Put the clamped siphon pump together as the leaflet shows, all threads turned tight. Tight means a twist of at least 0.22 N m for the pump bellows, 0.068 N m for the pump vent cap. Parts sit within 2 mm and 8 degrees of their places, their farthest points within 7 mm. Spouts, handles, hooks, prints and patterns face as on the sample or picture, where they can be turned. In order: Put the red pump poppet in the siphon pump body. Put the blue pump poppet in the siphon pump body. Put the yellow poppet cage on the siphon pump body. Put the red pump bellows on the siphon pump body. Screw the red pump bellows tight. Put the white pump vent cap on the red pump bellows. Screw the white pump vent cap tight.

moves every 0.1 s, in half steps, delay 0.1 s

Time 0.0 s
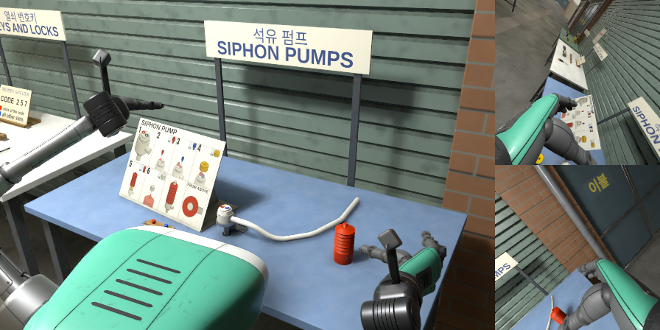C526 R561629425484525595598494518096t515488623i521606624m504606625r487607622l472604602e562693335 L435586497549528583587478456096t515512623i521394624m504394625r487393622l472396602e367612421

hold
R511498493494502500500
R530494482486504499500
R551490470476506500500
R568492459466508499500
R576498454462510499500
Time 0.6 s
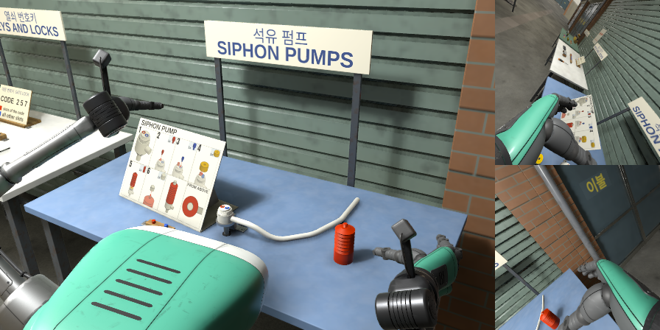C526 R570629419488540591599497515096t515488623i521606624m504606625r487607622l472604602e566687334 L435587497549528583587478456096t515512623i521394624m504394625r487393622l472396602e367612421

R580506452460510499500
R578512454462510499500
R574518458462510499500e525454464
R559520465470508500500e524456452
R544518474478506500500e518466457
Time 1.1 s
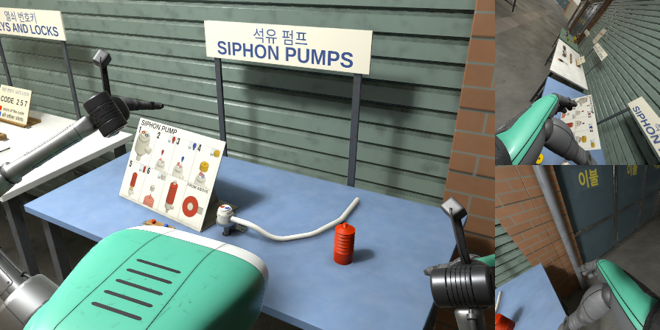C526 R588633409495565576600500508096t515488623i521606624m504606625r487607622l472604602e572677329 L435587497549528583587478456096t515512623i521394624m504394625r487393622l472396602e367612421

R525512484488504499500
R510504495494502500500
hold
hold
hold
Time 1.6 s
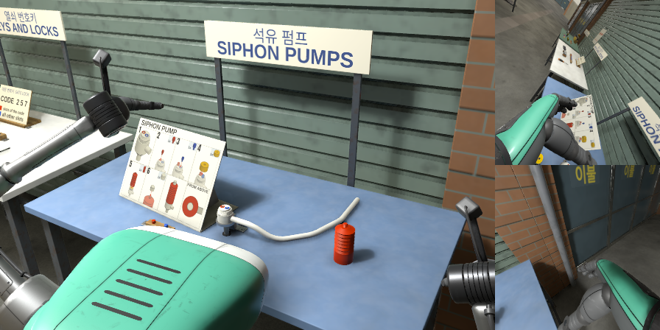C526 R592635406496571570600500505096t515488623i521606624m504606625r487607622l472604602e574673323 L435587497549528583587478456096t515512623i521394624m504394625r487393622l472396602e367612421

hold
B504505504
B509512511
B516521519
R497500510 B522529525
B527537531
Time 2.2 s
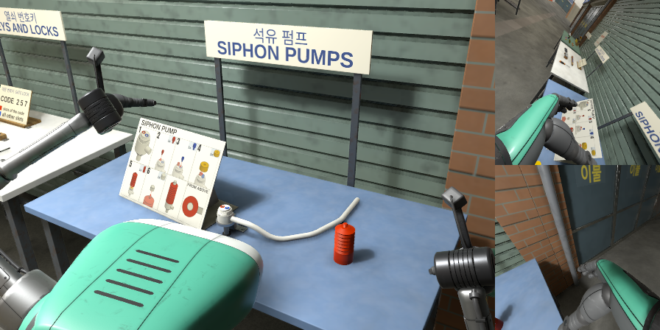C526 R589635417493571571600500509096t515488623i521606624m504606625r487607622l472604602e573673331 L428586503545528584589479459096t515512623i521394624m504394625r487393622l472396602e364612424

B531543537
B534548541
B537552544
B539555546
B540556548
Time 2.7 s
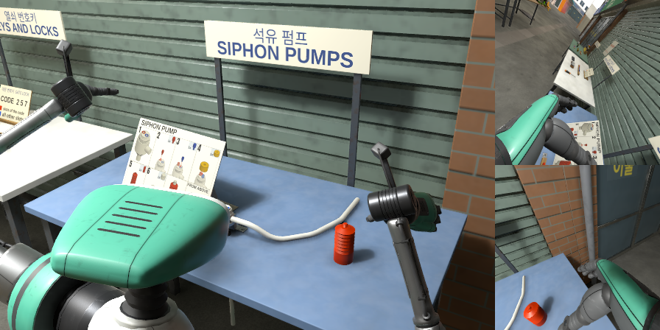C526 R567635469483571569597500524096t515488623i521606624m504606625r487607622l472604602e564673385 L395587530532528590594478473096t515512623i521394624m504394625r487393622l472396602e342612442

B539555548
L498498498 B537553546
B535550542
B532545538
B528538533
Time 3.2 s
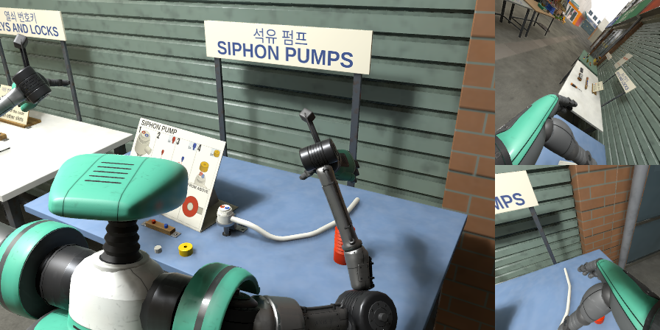C526 R539635514473571565593500538096t515488623i521606624m504606625r487607622l472604602e550673425 L360587549519529594597478487096t515512623i521394624m504394625r487393622l472396602e323612454

B523531527
B518523520
B511515513
hold
hold
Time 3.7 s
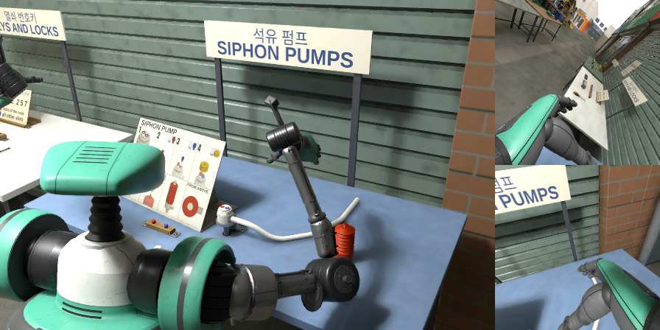C526 R521635536469571563590500545096t515488623i521606624m504606625r487607622l472604602e538673452 L341587558512529595597478494096t515512623i521394624m504394625r487393622l472396602e309612460

hold
hold
hold
hold
hold
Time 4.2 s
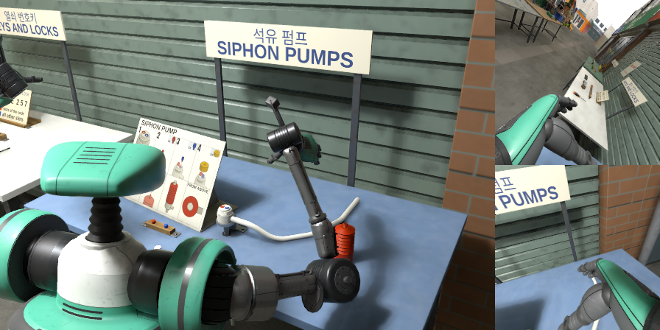C526 R522635535468571563590500545096t515488623i521606624m504606625r487607622l472604602e538673452 L341587557512529595597478494096t515512623i521394624m504394625r487393622l472396602e309612460

hold
hold
Li499500500m500507500r500502500
Li497500500m500533494r500520501l501508504
Li495500500m501556473r501552487l503537506
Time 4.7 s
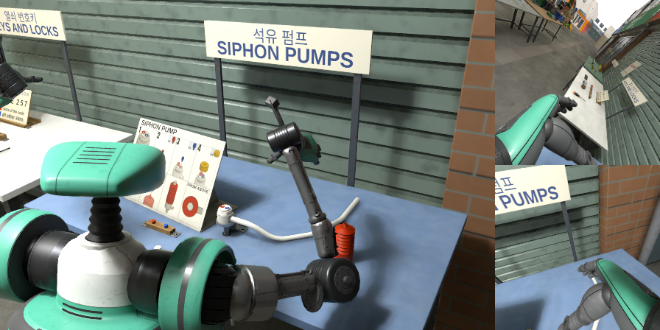C526 R522635535468571563590500545096t515488623i521606624m504606625r487607622l472604602e538673452 L341587557512528595597478494096t515512623i521394624m504398625r487394622l472396602e309612460

Li495500500m502552456r502563458l507561486
Lm502530460r502544447l506556457
Lm501509477r502516459l505528452
Lm501503491r501502485l501505470
Lm500501494r500500498l500499493
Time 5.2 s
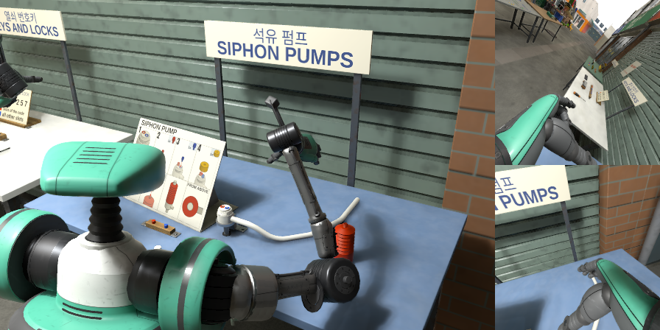C526 R522635535468571563590500545096t515488623i521606624m504606625r487607622l472604602e538673452 L341586557512528595597478494072t515512623i515395624m506456579r490460570l479462565e309612460

Lm500500496r500500498l500500498
L508494499500502500500t500496501i500510502r500500496l500500498
L528484498500508502500t500490502i500515502
L554472496500514506500t500489501i500516501r500500498
L583466495499520508500t500487500i500512500
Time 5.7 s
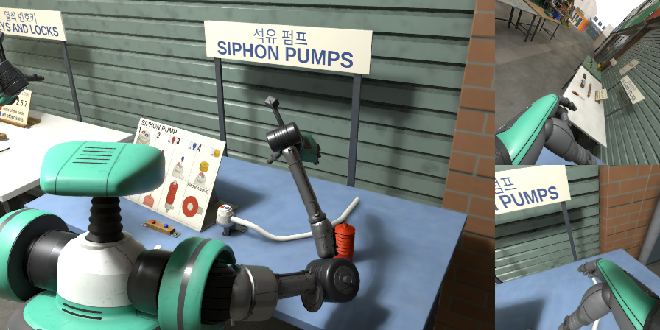C526 R522635535468571563590500545096t515488623i521606624m504606625r487607622l472604602e538673452 L345585557515529595597479491059t515506625i515406626m506457575r490460566l479461560e310610460

L595472494497526508500t500490500i500511500
L585484495497532510500t500489500i500512500
L568498498497536512500t500487500i500512500
L560508499499540514500t500489500i500512500
L558514499499540514500t500490500i500511500
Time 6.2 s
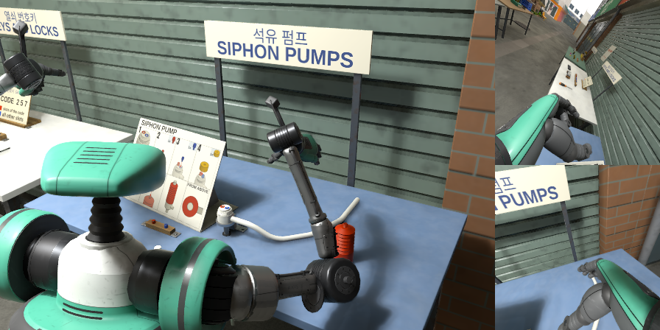C526 R522635535468571563590500545096t515488623i521606624m504606625r487607622l472604602e538673452 L366581555535533588594487468033t515488625i515424626m506457575r490460566l479461559e315604460

L558520497497540512500t500491500i500506500
L558526499497538512500t500491500i500505500
L556532501497538514500t500499499i500503499
L552536500497538514500t501488497i502516496m500500498r500500498l500499499
L546540500497540514500t500497500i500501500m500500499r500499500l501500500
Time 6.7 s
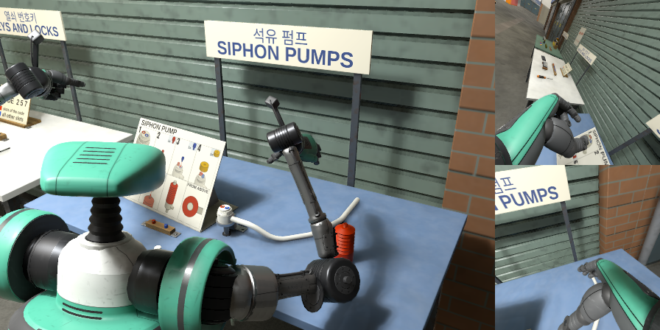C526 R522635535468571563590500545096t515488623i521606624m504606625r487607622l472604602e538673452 L381587554558540571579496438017t515478624i516434625m506457574r490460566l479461559e311609464

L544550502497540512500m500500501r500500501
L546572504497538512500t499502501i499495501m500500501r500500501l500500501
L546594504497536512500t499499500i499497500
L536606503497536514500i499498500
L526612504497536512500t500499500
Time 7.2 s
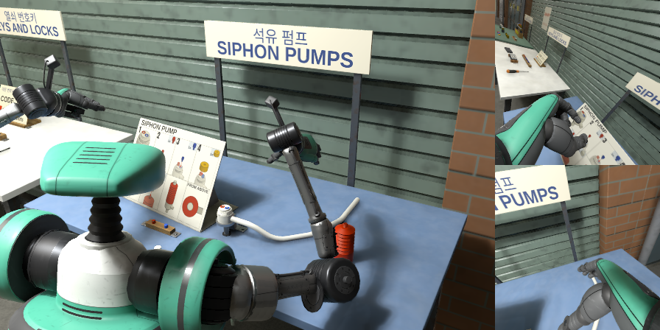C526 R522635535468571563590500545096t515488623i521606624m504606625r487607622l472604602e538673452 L394608554574550546552502414012t515473624i515436625m506456574r490460566l478461560e305624474

L522614504497536512500
L522614504497534512500
L524614502497534512500e515658557
L524614502497534512500
L522614504497534512500
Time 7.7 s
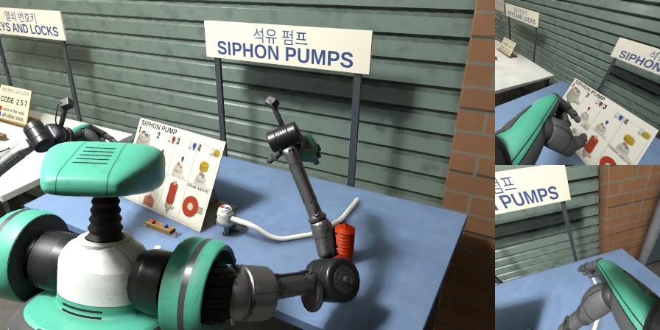C526 R522635535468571563590500545096t515488623i521606624m504606625r487607622l472604602e538673452 L400634553579557524526504404012t515472624i515435625m506456574r490460566l478461560e305653486

L522612504497534512500
L522614502497534512500
L522614502497534514500
L524614502497534514500
L522610504497534512500
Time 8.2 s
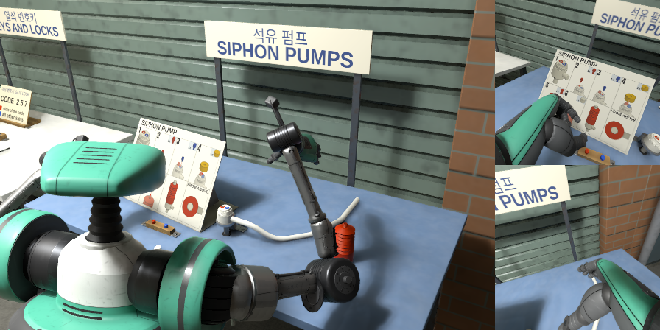C526 R522635535468571563590500545096t515488623i521606624m504606625r487607622l472604602e538673452 L405663553575566499496503400012t515472624i515435625m506456574r490460566l478461560e310678486

L520604504497530510500
L518588503499526510500
L514566501499520508500
L508542501500514504500
L504520498
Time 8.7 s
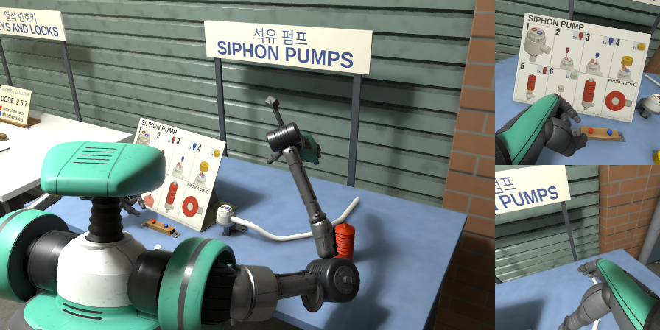C526 R522635535468571563590500545096t515488623i521606624m504606625r487607622l472604602e538673452 L410686553568571481473500404012t515472624i515435625m506456574r490460566l478461560e311682484

hold
L500498500
hold
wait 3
L518508498
L535518495
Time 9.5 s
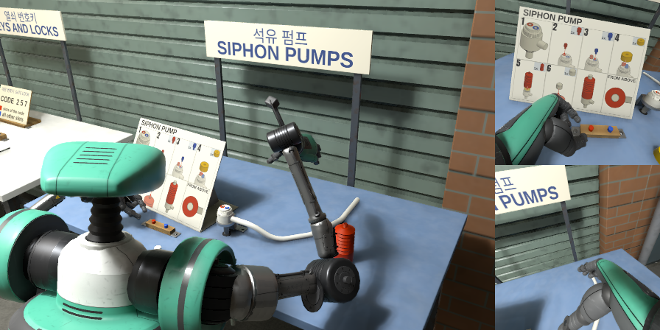C526 R522635535468571563590500545096t515488623i521606624m504606625r487607622l472604602e538673452 L410687553567571480471500404012t515472624i515435625m506456574r490460566l478461560e312683484

L539524495
L530522496
L520520496500498500500
L514516495t500498500i500502500
L506512497t500496500i500504500
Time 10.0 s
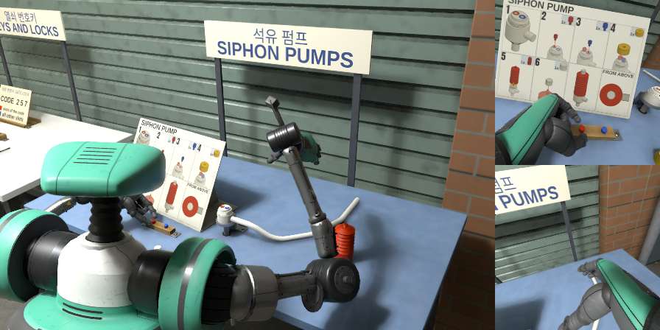C526 R522635535468571563590500545096t515488623i521606624m504606625r487607622l472604602e538673452 L418693552567571480472500404012t515472624i515435625m506456574r490460566l478461560e315685487

Lt500496500
L500502500t500496500i500504500
L500500500t500499500i500499500
Lt500497499i501504499m500500499r500500499l501500499
Lt500496499i501505499m500500497r500500497l501500497
hold
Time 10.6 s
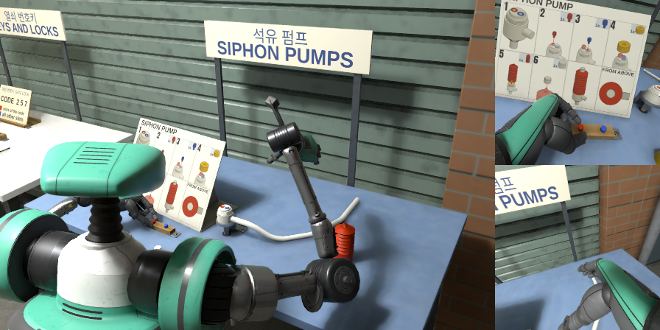C526 R522635535468571563590500545096t515488623i521606624m504606625r487607622l472604602e538673452 L419694552567571480472500404006t515468624i516439625m506456574r490460566l479461559e315686487

Lm500500497r500500497
Lm500500497r500499498l500499498
Lt500497499i500503499m500500497r500499498
Lt500496499i500504499m500500497r500499498l500499498
Lt500496499m500500497r500499498l500500498
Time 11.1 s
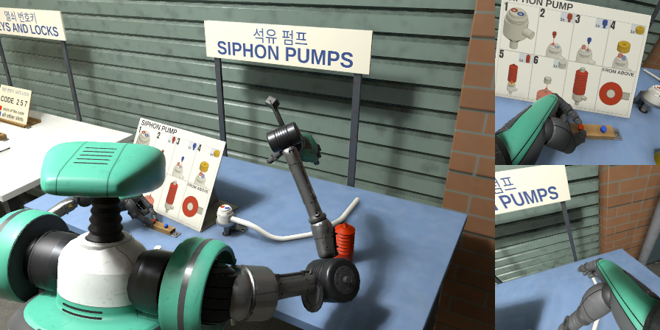C526 R522635535468571563590500545096t515488623i521606624m504606625r487607622l472604602e538673452 L419694552567571480472500404002t516466624i516441625m506456569r490459562l479460556e315686487

Lt500496499i501505498r500499497l500500498
Lm500499498l500499498
Li501506498m500499498r500499498
L500494500t499496499
L500484500r499499499l500500499
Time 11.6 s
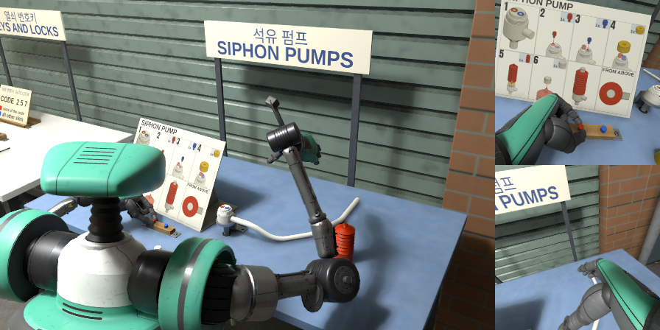C526 R522635535468571563590500545096t515488623i521606624m504606625r487607622l472604602e538673452 L419694552567571480472500404002t516465623i516441625m506455566r490458559l478459553e315686487

L504468498500502500500t499497500i500505499
L510452497t500499500i500502500m500501501r500501500l500501500
L529442492500506500500t500498500i500501500r500501501l501501501
L557432485500512500500t500496499i500503499m500501502r500501502l501501502e549506560
L584428479500516500500m500500502e574512576
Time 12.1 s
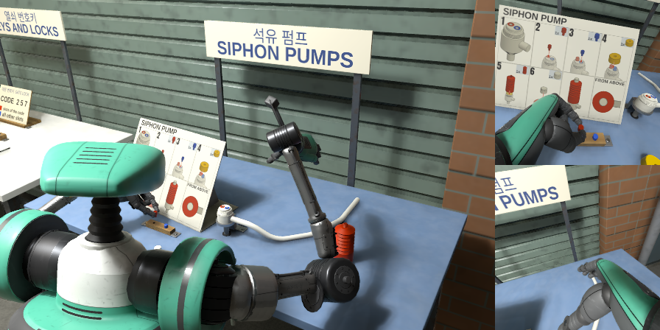C526 R522635535468571563590500545096t515488623i521606624m504606625r487607622l472604602e538673452 L422684551567571478469500405002t515466624i516442625m507456566r490458559l478460553e317684492

L598432476500514500500e588508582
L604446475500506500500t501497499e592504576
L609458473500496500500e597502568
L610468475500490500500e600500556
L606478481502484498500e599498546
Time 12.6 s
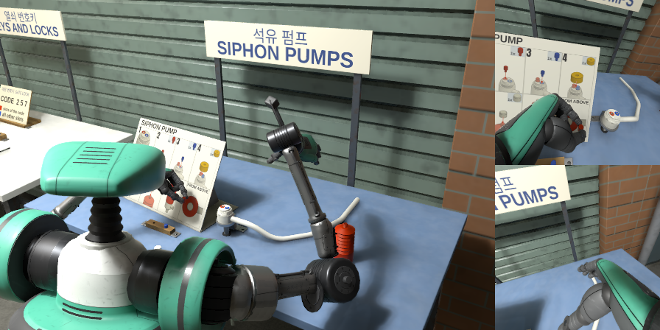C526 R522635535468571563590500544096t515488623i521606624m504606625r487607622l472604602e538673452 L451669544565572475465499406002t515466624i516442625m507456568r490458560l479460554e344686513

L589488487502484498500
L565496493500486500500
L538496497500490500500
L516498499
L504500498
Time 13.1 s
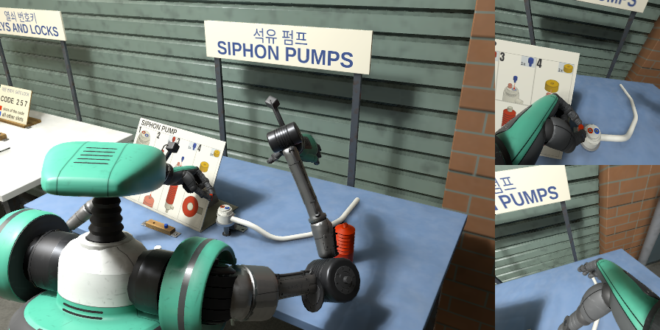C526 R522635535468571563590500545096t515488623i521606624m504606625r487607622l472604602e538673452 L465668542567572482474500403002t515466624i516442625m507456568r490458560l479460554e358685519

hold
hold
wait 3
L518500498
L535502493
L541506493
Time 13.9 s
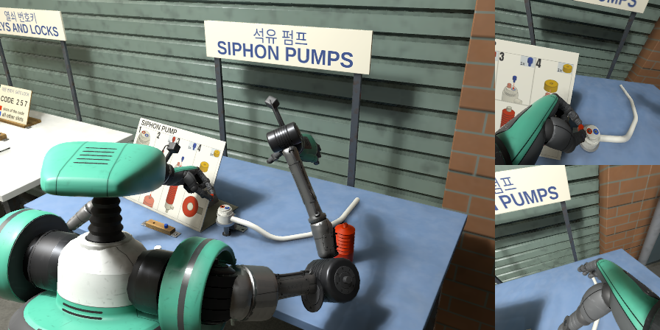C526 R522635535468571563590500545096t515488623i521606624m504606625r487607622l472604602e538673452 L468668542567572482474500403002t515466624i516442625m507456568r490458560l479460554e361685519

L531510495
L516514497500500498500
L504518498
L498518498
L500512500
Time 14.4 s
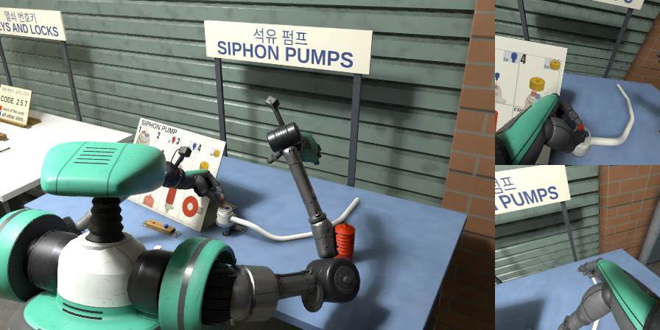C526 R522635535468571563590500545096t515488623i521606624m504606625r487607622l472604602e538673452 L473671541568571482474500403002t515466624i516442625m507456568r490458560l479460554e363686519

L500508500
L500508500
L498510500
L500508500
L500506500
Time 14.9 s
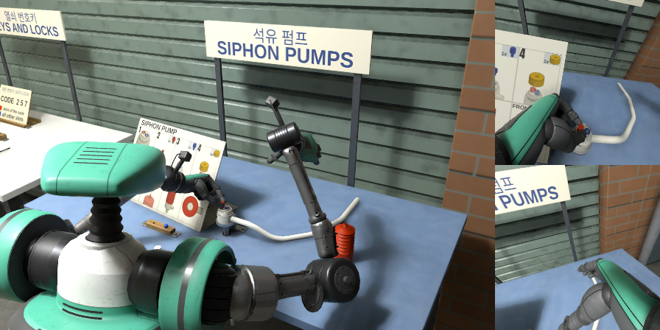C526 R522635535468571563590500545096t515488623i521606624m504606625r487607622l472604602e538673452 L473673541568571482474500403002t515466624i516442625m507456568r490458560l479460554e362687518

L500502498
hold
hold
L500500500500498500500t498498500i500503500
Lt499499500i500501500
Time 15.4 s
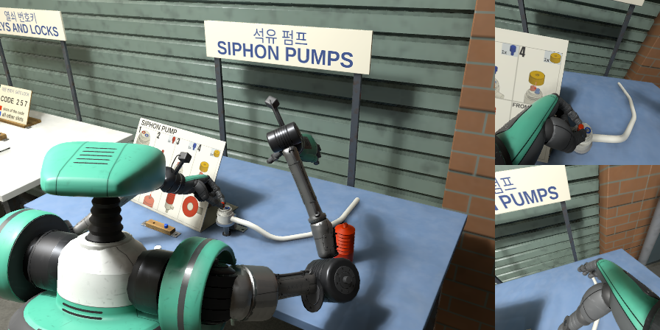C526 R522635535468571563590500545096t515488623i521606624m504606625r487607622l472604602e538673452 L473674541568571482474500403001t517465624i516442625m507456568r490458560l479460554e362687518

Lt500501500i500499500
hold
Lt500503500i500498500
Lt500503500i500498500
hold
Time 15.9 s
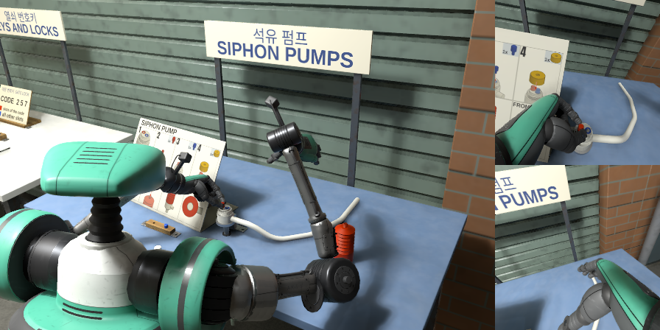C526 R522635535468571563590500545096t515488623i521606624m504606625r487607622l472604602e538673452 L473674541568571482475500403003t517466624i516440625m507456568r490458560l479460554e362687518

L500496498t499503500
L496478500t499504500i499498500e508494503
L486460501500502500500i499497500m500500501r500500501e503488506
L451464506t499502500i499496500m500500502r500501503l500500502
L415482511500502500500r500502503
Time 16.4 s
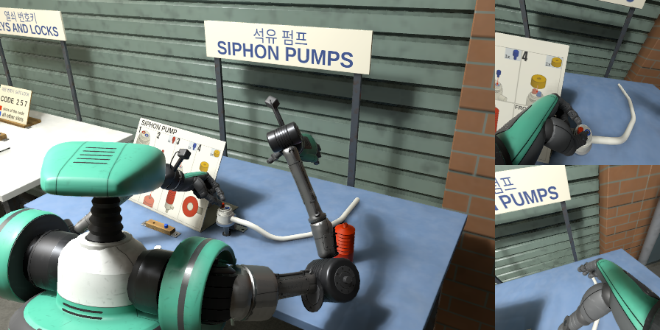C526 R522635535468571563590500545096t515488623i521606624m504606625r487607622l472604602e538673452 L472670541568571482474500403009t516471624i515438625m507456568r490458560l479460554e363686519

L393502513500502500500t499501501i500498500m500500502r500502503
L391516513m500500502r500500502l500500502e397508459
L395528513m500500502r500500502e396508447
L399536512500502502500m500500502r500500502l500500502e397502437
L401542512500504502500m499500502r500500502e397492429
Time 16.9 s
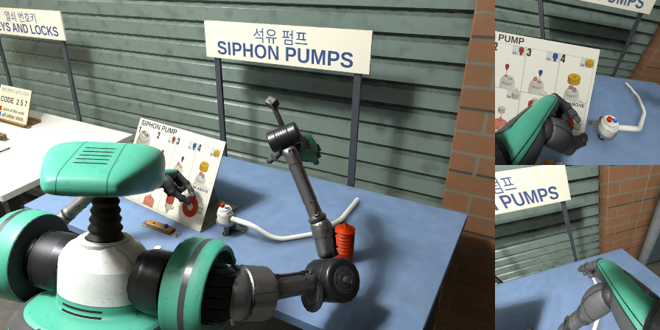C526 R522635535468571563589500545096t515488623i521606624m504606625r487607622l472604602e538673452 L448671544568571482474500404012t516472625i515435625m507456571r490460564l478460557e340687511

L403548510
L413552511m500500502l501500501
L427550510500502500500
L447540508
L463528505l500501501
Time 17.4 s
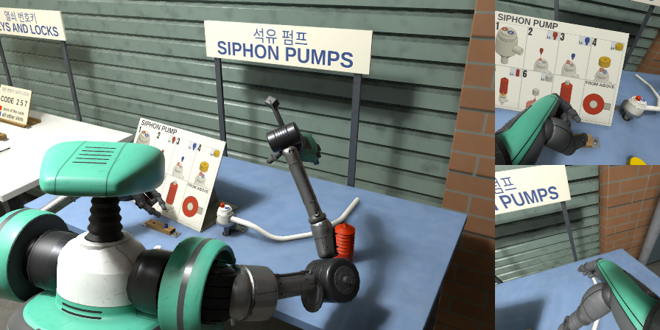C526 R522635535468571563589500545096t515488623i521606624m504606625r487607622l472604602e538673452 L424684547567571480471500404012t515472625i515434625m507456574r490460566l479460559e315681491

L482514502
L492506501
hold
hold
hold
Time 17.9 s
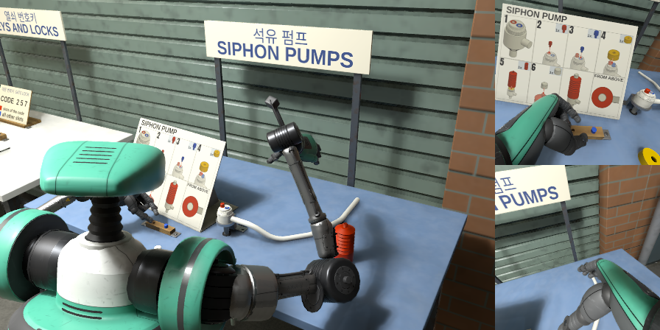C526 R522635535468571563590500545096t515488623i521606624m504606625r487607622l472604602e538673452 L420687548567571480471500404012t515472625i515434625m507456574r490460566l478461560e313680489

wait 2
L519510494
L537518487
L543522486
L533520489
L523520492500498500500
L512518495t500496500i500502500
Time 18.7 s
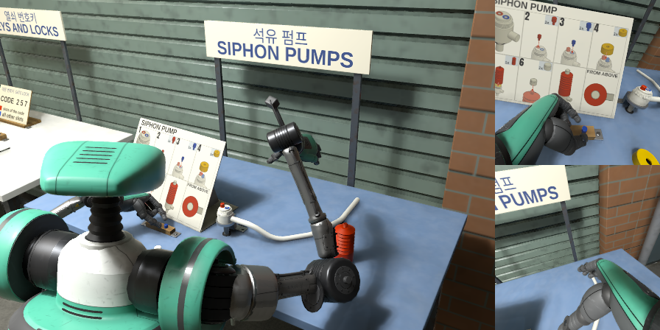C526 R522635535468571563590500545096t515488623i521606624m504606625r487607622l472604602e538673452 L427691546567571480471500404012t515472625i515434625m507456574r490460566l478461560e317685491

L508512497t499494500i500505500
hold
L500500500500502500500t499494500i500505500
Lt500496499i500503499l500500499
Lt501490497i501508498m500500497r500500497l501500497
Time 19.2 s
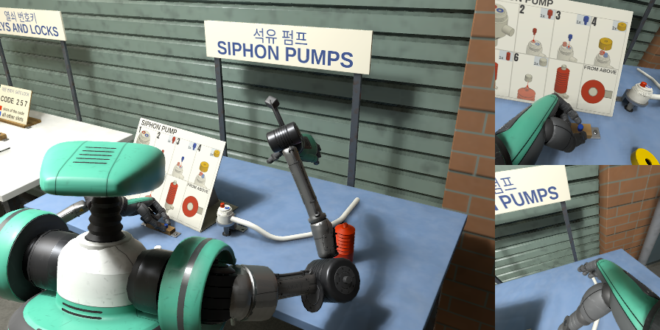C526 R522635535468571563590500545096t515488623i521606624m504606625r487607622l472604602e538673452 L429694545567571480472500404006t515468625i515438626m507456574r490460566l478461560e318686491

Li501508498
Lm500500497r500500497
L500502500m500500497r500500497l501500497
Lm500500497r500500497
Lm500500497
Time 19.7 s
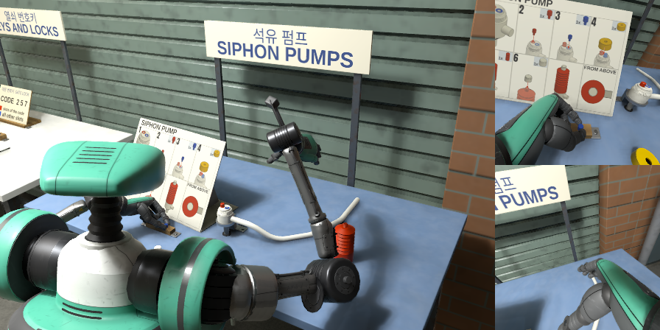C526 R522635535468571563590500545096t515488623i521606624m504606625r487607622l472604602e538673452 L429694545567571480471500404001t516464624i516441625m507456571r490460563l479461556e318686491

Lm500500497r500500497l500499498
hold
Lm500500497r500499498
hold
Lt499493498l500499499
L500496500
L500488500r500499499
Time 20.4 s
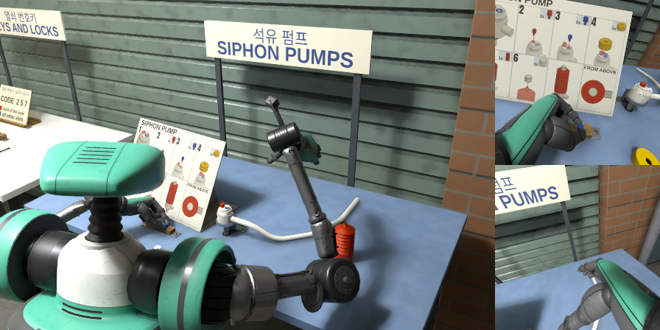C526 R522635535468571563590500545096t515488623i521606624m504606625r487607622l472604602e538673452 L429693545567571480471500404001t516464624i516441625m507456565r490460559l479459553e318686491

L500474500t500495499i501506498
L502462498t501497500i501504499m500500501r499499500l500500501
L514448497r499499501
L536434497500498500500t501496499m500500502r500500502l500501502
L558426497i500503499
